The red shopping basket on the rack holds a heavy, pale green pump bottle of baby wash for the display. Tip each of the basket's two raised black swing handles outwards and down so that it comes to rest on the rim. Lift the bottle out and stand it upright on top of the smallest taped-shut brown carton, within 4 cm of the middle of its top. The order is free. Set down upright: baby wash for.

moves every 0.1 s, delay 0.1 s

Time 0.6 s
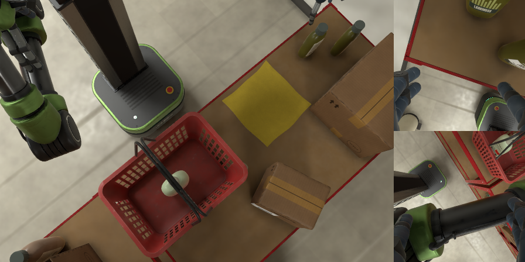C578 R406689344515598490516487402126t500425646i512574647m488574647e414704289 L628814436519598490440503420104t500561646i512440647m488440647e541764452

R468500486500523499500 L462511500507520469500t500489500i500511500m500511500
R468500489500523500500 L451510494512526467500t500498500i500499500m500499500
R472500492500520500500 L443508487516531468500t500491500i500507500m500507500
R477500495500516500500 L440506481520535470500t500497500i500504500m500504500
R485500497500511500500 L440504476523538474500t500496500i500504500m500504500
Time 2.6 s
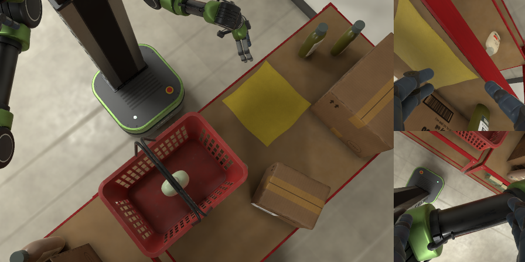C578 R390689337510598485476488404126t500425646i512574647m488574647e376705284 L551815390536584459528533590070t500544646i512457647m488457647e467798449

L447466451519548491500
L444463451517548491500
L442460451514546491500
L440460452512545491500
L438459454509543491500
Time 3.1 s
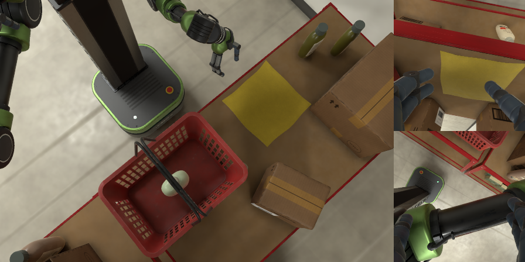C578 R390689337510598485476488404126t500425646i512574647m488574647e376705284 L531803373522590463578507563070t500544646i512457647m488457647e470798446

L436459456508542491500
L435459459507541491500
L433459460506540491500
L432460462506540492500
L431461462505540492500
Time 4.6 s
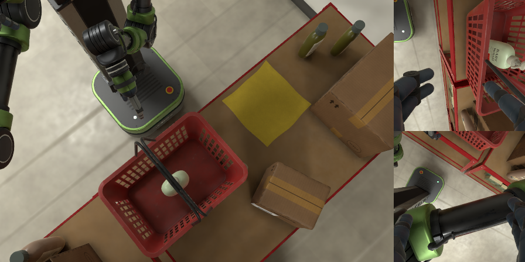C578 R389690337510598485476488404126t500425646i512574647m488574647e377705284 L452756320508594468544468416070t500544646i512457647m488457647e452781396

L489489484499511497500
hold
L498497498
hold
hold
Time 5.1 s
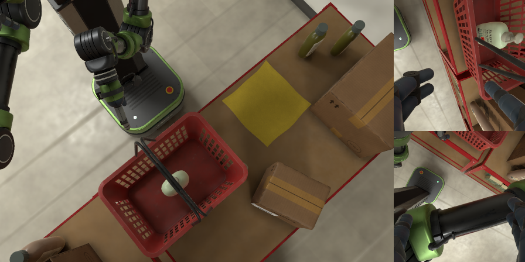C578 R389690337510598485476488404126t500425646i512574647m488574647e377704284 L448753315508594467532466412070t500544646i512457647m488457647e451779393

hold
hold
hold
R500499503 L500499503
R501499504
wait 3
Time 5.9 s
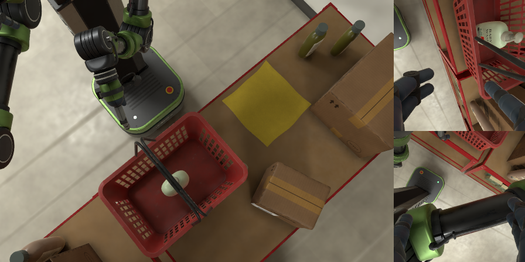C578 R390689338510598485476488404126t500425646i512574647m488574647e377704284 L448753315507594466532466412070t500544646i512457647m488457647e451779393

L501499502
hold
L502500501
L505503495
L510506489
L515508483
L519507480
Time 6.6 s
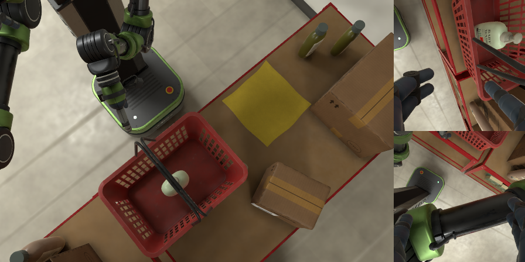C578 R390689338510598485476488404126t500425646i512574647m488574647e377704284 L450754312508594467532466412070t500544646i512457647m488457647e453779393

L520504478500500500500
L521499478
L519493478
L518487479
L515481480
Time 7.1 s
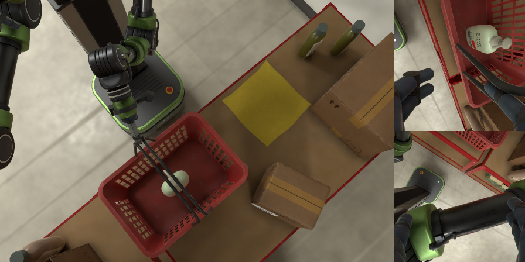C578 R390689338510598485476488404126t500425646i512574647m488574647e377704284 L458754302507594467532466411070t500544646i512457647m488457647e457776388

L509479481
L497481478
L484487474
L469496469
L460504465
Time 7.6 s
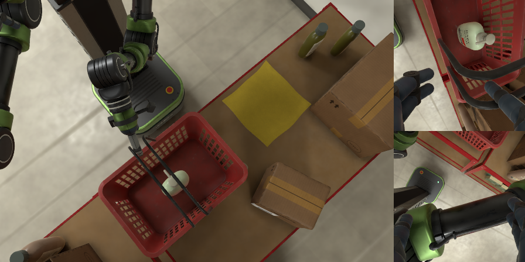C578 R390689338510598485476488404126t500425646i512574647m488574647e377704284 L456748292507594467532467411070t500544646i512457647m488457647e456768380

L455513463
L455520464
L458527466
L463531470
L471530477
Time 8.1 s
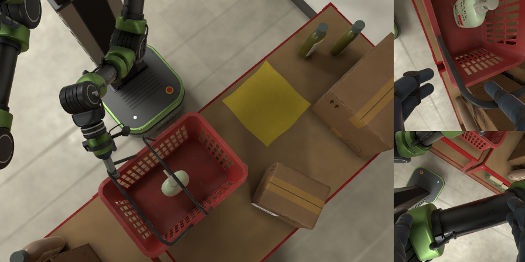C578 R389689338510598485476488404126t500425646i512574647m488574647e377704284 L438756277508594468532467411070t500544646i512457647m488457647e447762377

L480523485t500505500i500495500m500495500
L491507492499499502500t500508500i500492500m500492500
L501491497500498503500
L515472498500496506500
L529461498500495508500
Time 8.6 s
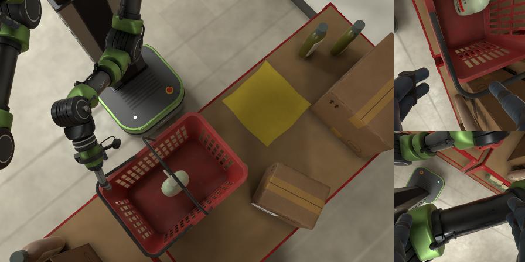C578 R390689338510598485476488404126t500425646i512574647m488574647e377704284 L434759272506594468535468412084t500551646i512450647m488450647e446760375

L543456493500494510500
L553459489501493511500
L560465483501492511500
L563472480501492512500
L566480480500492512500
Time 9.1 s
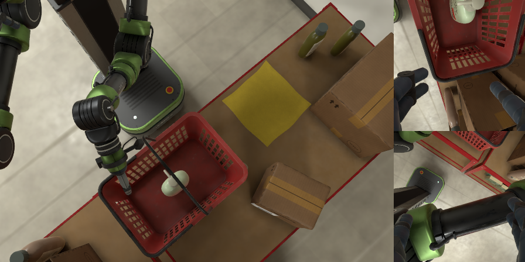C578 R390689338510598485476488404126t500425646i512574647m488574647e377704284 L454744266495595469548475416085t500552646i512449647m488449647e458749366

L567485484500492512500
L568491497500493511500
L566495512500493510500
L561497527
L555499537
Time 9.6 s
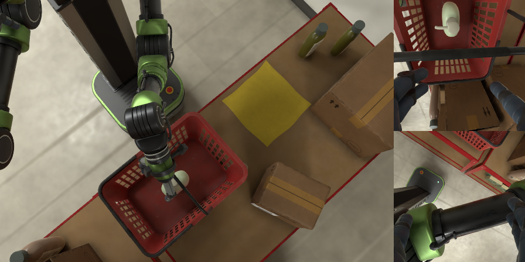C578 R390689338510598485476488404126t500425646i512574647m488574647e376704284 L481740265484594469559484421085t500552646i512449647m488449647e475746363

L550503541
L548510543
L546518542
L545525540
L541531537
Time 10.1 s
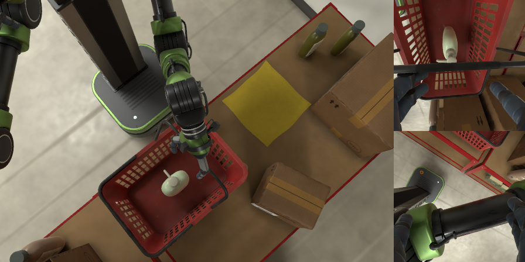C578 R390689338510598485476488404126t500425646i512574647m488574647e376704284 L499743279483593468560484421085t500552646i512449647m488449647e484754369

L536535533
L528532526
L520526519
L511516512
hold
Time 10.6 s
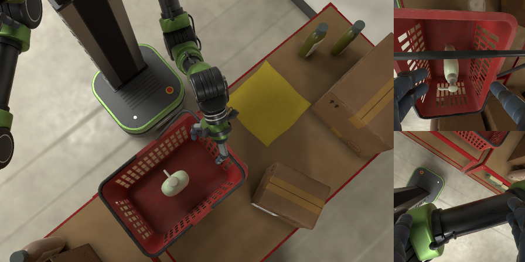C578 R390689338510598485476488404126t500425646i512574647m488574647e376704284 L512757289483593468560484421085t500552646i512449647m488449647e491767381

hold
hold
hold
L500499501500500501500
L497501498500500503500
L492503494499500507500
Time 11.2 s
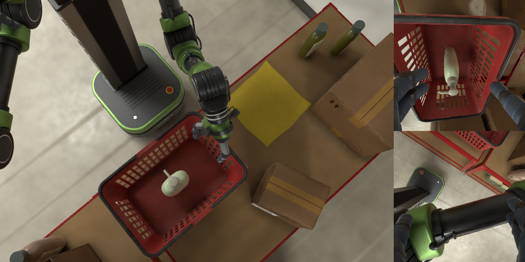C578 R390689338510598485476488404126t500425646i512574647m488574647e376704284 L512757290483593468560484421085t500552646i512449647m488449647e491767381

L486506489497500511500
L480510484496500515500
L476516480495500519500
L473521477494499522500
L475523479494499523500
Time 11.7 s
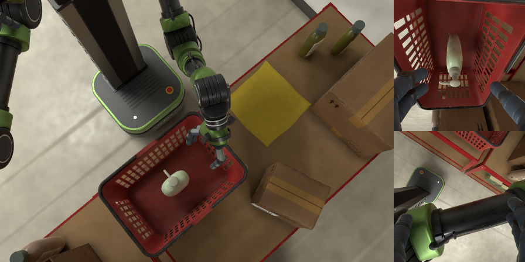C578 R390689338510598485476488404126t500425646i512574647m488574647e376704284 L505761283467588465562493422085t500552646i512449647m488449647e491767382

L478523482495499520500
L483521487496500515500
L488518490
L492512495498500504500
hold
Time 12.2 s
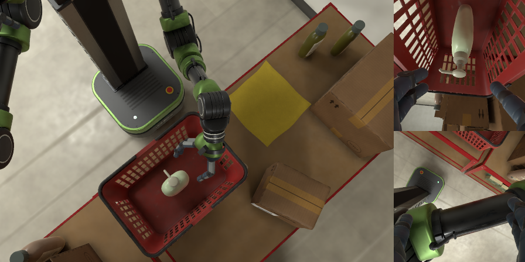C578 R390689338510598485476488404126t500425646i512574647m488574647e376704284 L497769277448576461563503422085t500552646i512449647m488449647e490770383

hold
hold
hold
L498508498
L494519495500501501500
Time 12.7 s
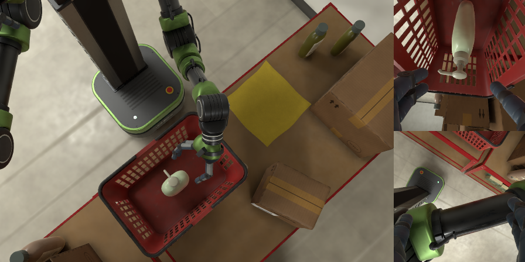C578 R390689338510598485476488404126t500425646i512574647m488574647e376704284 L496771276448575460563503422085t500552646i512449647m488449647e490770384

L489534490501503501500
L486544488501504501500
L484551486501504501500
L483553486501504502500t500496500i500503500m500503500
L483554487500504502500i500504500m500504500
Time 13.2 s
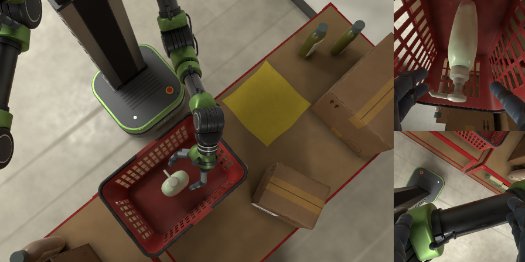C578 R390689338510598485476488404126t500425646i512574647m488574647e376704284 L490789270444575465559505419085t500551646i512450647m488450647e487771384

L483553488500504502500t500496500i500504500
L486546491500504501500t500496500i500504500m500504500
L490536494t500495500i500504500m500504500
L494522498i500504500m500504500
Lt500495500i500504500m500505500
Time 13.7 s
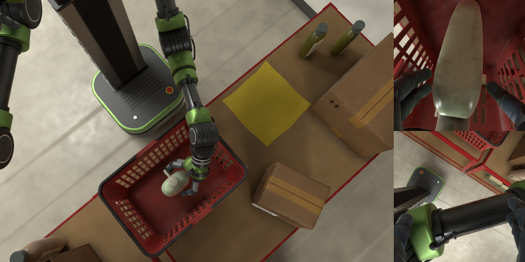C578 R390689338510598485476488404126t500425646i512574647m488574647e376704284 L485805266441574468555507417073t500545646i512455647m488455647e486771383

L499503502500500500500t500495500i500505500m500505500
Lt500495500i500505500m500505500
Lt500495500i500505500m500505500
Lt500495500i500505500m500505500
Lt500495500i500505500m500505500
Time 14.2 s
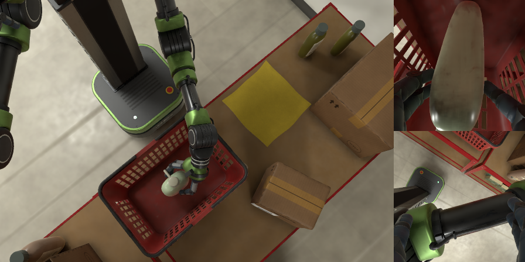C578 R390689338510598485476488404126t500425646i512574647m488574647e376704284 L484807266441574468555507416058t500538646i512462647m488463647e486771383

Lt500500499i500505500m500505500
Lt500494499i500504499m500504499
Lt500481495i500514497m500513497
Lt500469491i500522495m500522495
Lt500466489i500525494m500525494
Li500526493m500526493
Lt500467489i500527493
L500498502
L500497502
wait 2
L500490502
L500481503500501501500
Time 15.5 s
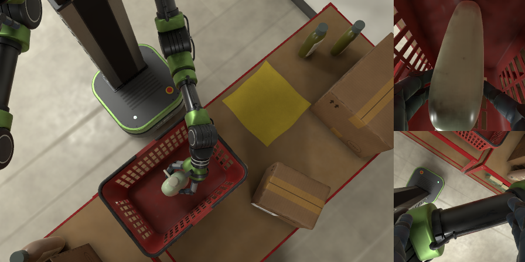C578 R390689338510598485476488404126t500425646i512574647m488574647e376704284 L484807266441574468555507417053t500535645i512464646m488465646e485771383

L500467502
R499499503 L500454502
L501441503499500500500
L501433503
L501428502
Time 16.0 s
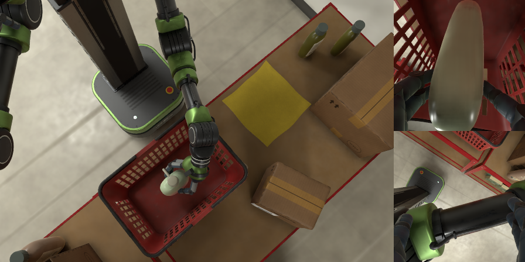C578 R390689337510598485476488404126t500425646i512574647m488574647e376704284 L484796266441574469554508416053t500535645i512464646m488465646e486769382

L501427502
L501427503
L502426502
L503426503
L505428502
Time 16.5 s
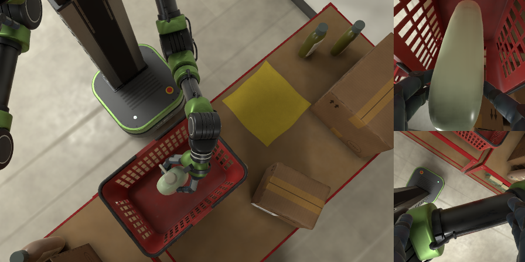C578 R390689337510598485476488404126t500425646i512574647m488574647e376704284 L485765266441574468554507416053t500534645i512464646m488465646e488760374

L509434502
L513442501
L516455501
L516467501
L511480502
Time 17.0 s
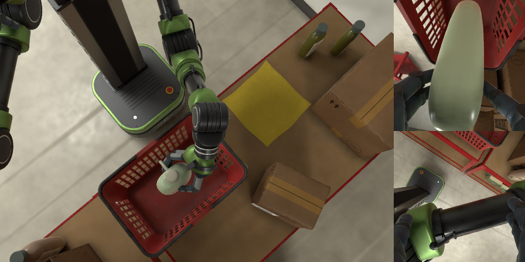C578 R390689337510598485476488404126t500425646i512574647m488574647e376704284 L488744266441574468554507416053t500534645i512464646m488465646e492749368

hold
L502494503
hold
hold
L509495503500497500500
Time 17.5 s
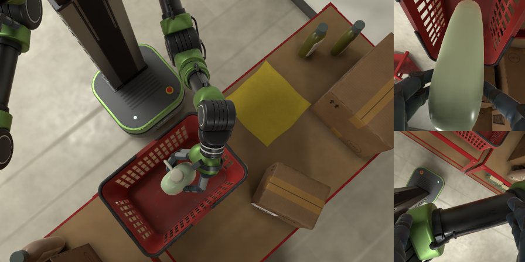C578 R390689337510598485476488404126t500425646i512574647m488574647e376704284 L491740266441574468554507416053t500534645i512464646m488465646e493746367

L519494502500494500500
L534492502499489500500
L546491501499484500500
L557491501499480500500
L565491501499478500500
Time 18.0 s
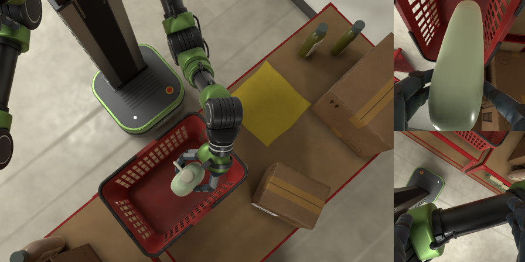C578 R390689337510598485476488404126t500425646i512574647m488574647e376704284 L499739265444574462562507422053t500534645i512464646m488465646e496745368

L569493501499476500500
L570493501498476500500
L570495500499475500500
L570496500499476499500
L570497500499475499500
